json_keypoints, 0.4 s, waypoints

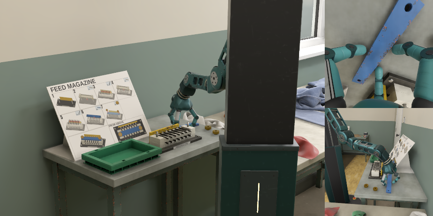R 527 234 6, 0 0 -100, -73 -68 0, 57, tips 0 -36 143, 32 18 143, -32 18 143. Base. Camera -1674 256 707, 96 3 -27, 3 -100 0
{"arm": {"points": [526.2, 234.1, 125.5, 554.8, 260.3, 5.6, 498.4, 208.2, 5.4], "thumb": [0.0, -36.3, 142.7], "index": [31.9, 18.4, 142.9], "middle": [-31.9, 18.4, 142.9]}, "base": [0.0, 0.0, 0.000]}

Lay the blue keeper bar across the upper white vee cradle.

{"arm": {"points": [525.9, 234.0, 118.2, 544.8, 251.5, -1.9, 506.6, 216.1, -1.8], "thumb": [0.0, -25.6, 136.8], "index": [20.0, 11.5, 136.5], "middle": [-20.0, 11.2, 136.6]}}
